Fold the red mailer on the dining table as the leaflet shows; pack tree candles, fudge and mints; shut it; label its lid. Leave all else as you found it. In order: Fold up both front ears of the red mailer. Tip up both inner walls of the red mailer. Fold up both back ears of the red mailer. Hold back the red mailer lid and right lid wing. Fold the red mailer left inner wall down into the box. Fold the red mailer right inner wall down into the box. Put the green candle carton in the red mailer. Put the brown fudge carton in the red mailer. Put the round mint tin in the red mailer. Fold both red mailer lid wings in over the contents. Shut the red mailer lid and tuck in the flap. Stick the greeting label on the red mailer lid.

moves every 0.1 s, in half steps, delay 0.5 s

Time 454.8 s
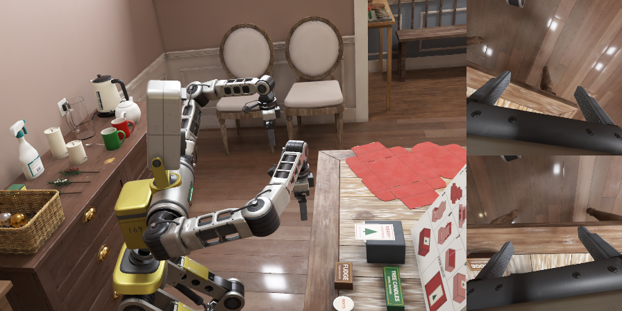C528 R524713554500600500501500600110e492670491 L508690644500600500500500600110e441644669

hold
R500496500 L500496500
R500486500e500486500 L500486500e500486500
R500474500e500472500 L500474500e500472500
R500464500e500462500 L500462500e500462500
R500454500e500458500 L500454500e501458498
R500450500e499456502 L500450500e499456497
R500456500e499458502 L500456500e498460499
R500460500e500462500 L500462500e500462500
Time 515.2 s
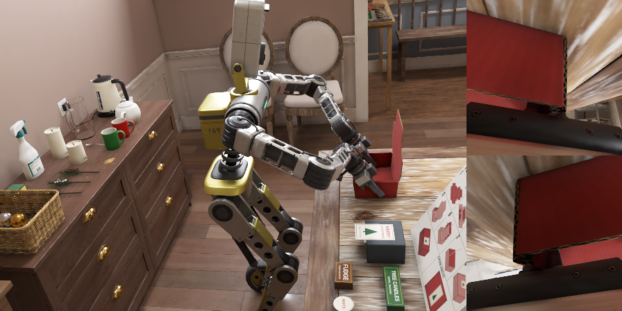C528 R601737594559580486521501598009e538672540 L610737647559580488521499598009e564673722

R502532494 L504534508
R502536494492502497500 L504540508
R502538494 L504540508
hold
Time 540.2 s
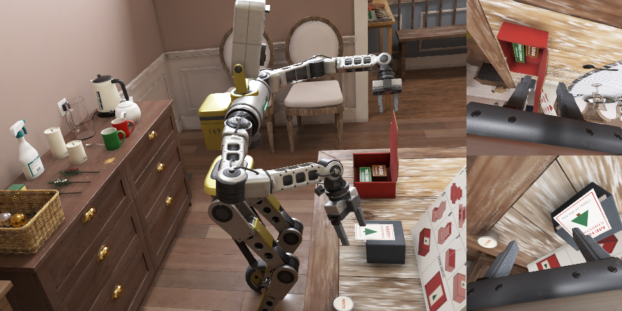C528 R556713510526594478567499574092e473651505 L628688663488574434598496479044e567653725

R476582446
R490560475499502502500
hold
hold
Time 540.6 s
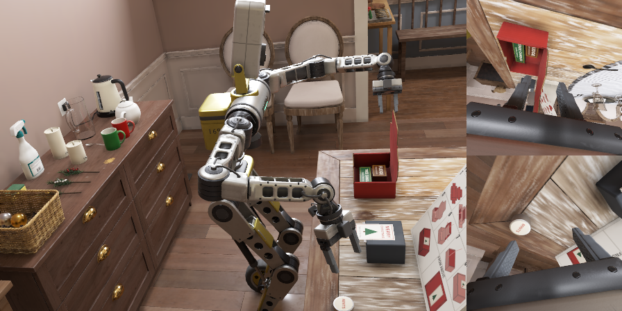C528 R544713483522594475575500566092e462648507 L628688663488574434598496479044e567653725

hold
R502526501
R503552502
R503562502
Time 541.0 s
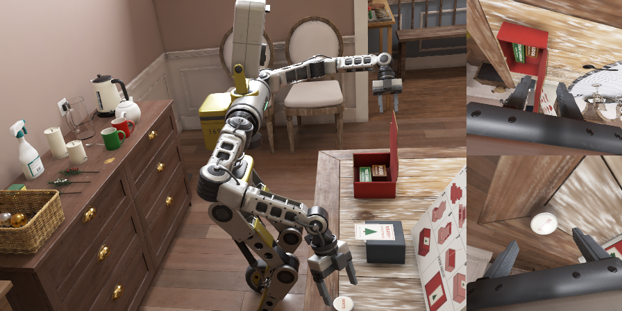C528 R538725469521594473579500562092e463649507 L628688663488575434598496479044e567653725

R502556501
R502532501
R500510500
hold
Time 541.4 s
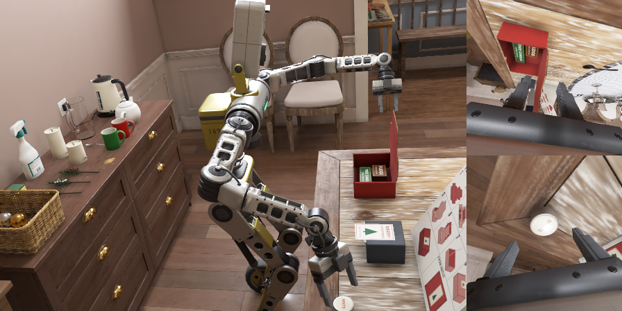C528 R538727469521594473579500561092e464649507 L628688663488574434598496479044e567653725

R499500502500500500460
R502500501500500500460
R500500500500500500476
hold
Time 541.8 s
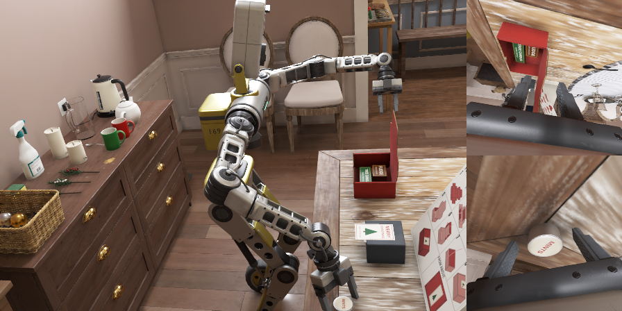C528 R539738469521594473579500561092e468652506 L628688663488575434598496479044e567653725

hold
R500500500500500500496
hold
hold
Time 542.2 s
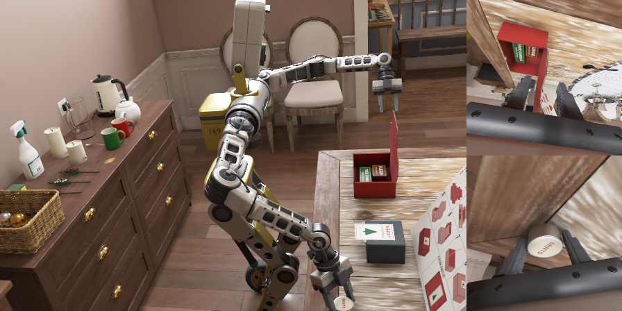C528 R539739469521594473579500561055e468652506 L628688663488575434598496479044e567653725

R500446500
R502392504
R508378520500498500500
R520394542500494500500
R534434572500490500500
R545470599500486500500
R552492613500484500500
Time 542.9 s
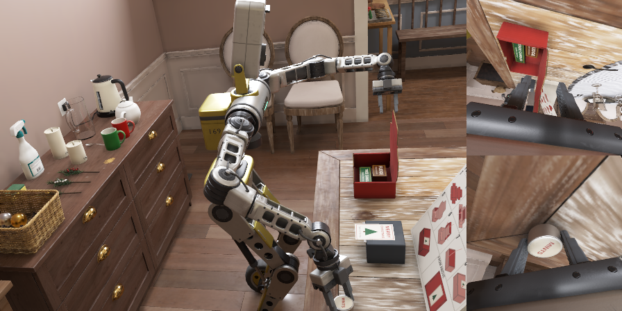C528 R539734469521594473579500561055e466651506 L628688663488575434598496479044e567653725

R554500614500484500500
R552502613502484501500
R551500615503482499500
R551500615501482498500
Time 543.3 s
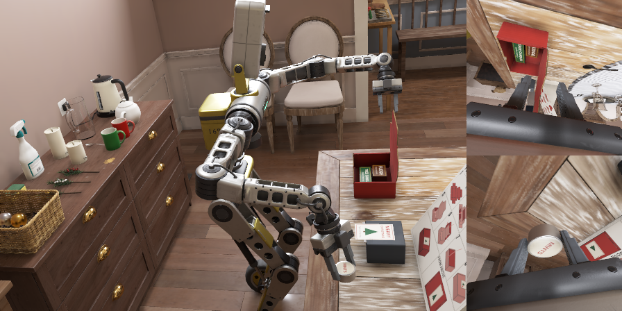C528 R542713476522594473577500564055e461648507 L628688663488575434598496479044e567653725

R551500615500484500500e580516498
R552500613500484500500
R552498613500484500500
R551502615502484501500
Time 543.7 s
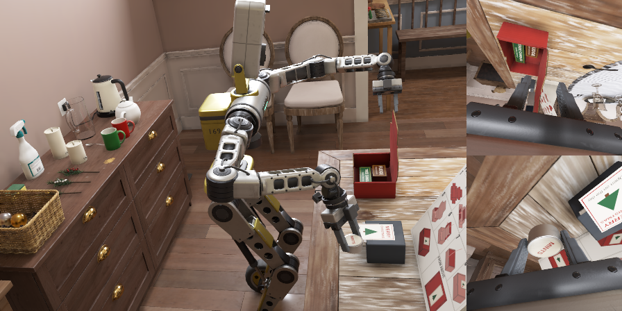C528 R554711504525594477568501574055e470651506 L628688663488575434598496479044e567653725

R552500613501482498500
R552500613501482498500e601516540
R551500615500484500500e602510548
R550500614500484500500e599512558
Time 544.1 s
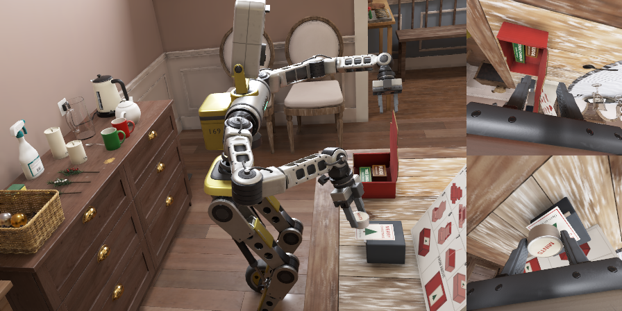C528 R564711526527594480559500581055e487655506 L628688663488575434598496479044e567653725

R552500613501484498500e593508566
R552498613501484498500
R551498615500482500500
R551498615500482500500
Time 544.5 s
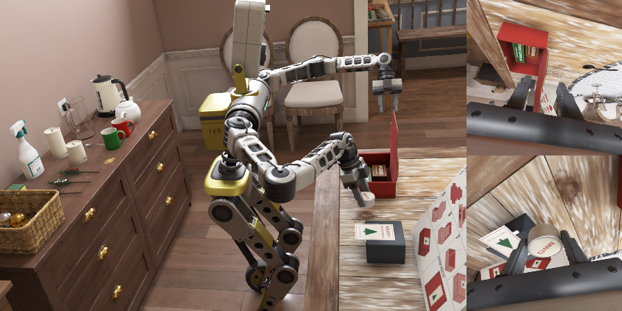C528 R577711555530594484547500588055e510660512 L628688663488575434598496479044e567653725

R552504611501484498500
R554528588501486498500
R553550558501490498500
R535538527
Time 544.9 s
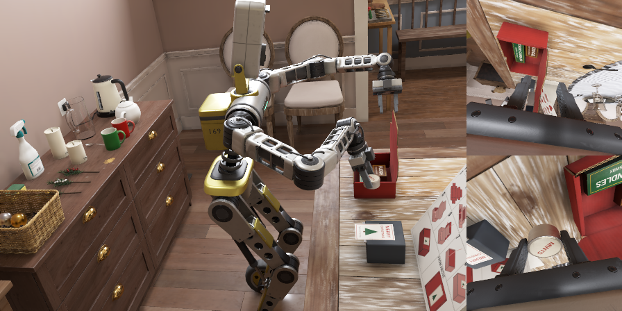C528 R588711581532594488536500593055e531661527 L628688663488575434598496479044e567653725

R512514508
Re501494498
hold
R499500497
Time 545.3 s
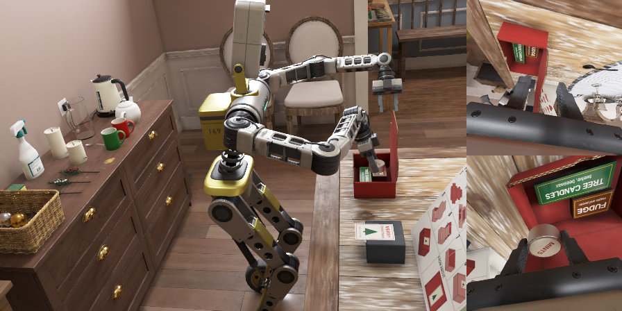C528 R600714604533594491524501597055e545664547 L628688663488575434598496479044e567653725

R499510497
R498550499
R500590500
R500588500
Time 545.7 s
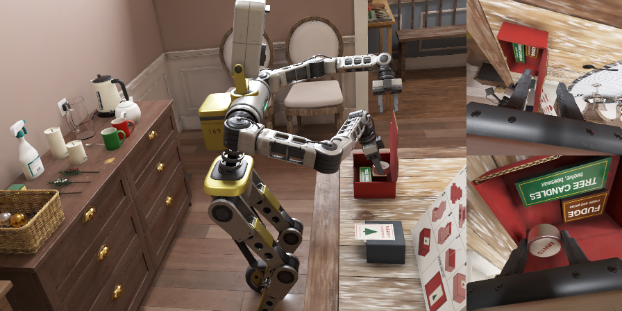C528 R604719608534594493522500598055e547666551 L628688663488575434598496479044e567653725

R498564499500500500510
R498532499500500500507
R500510500
hold
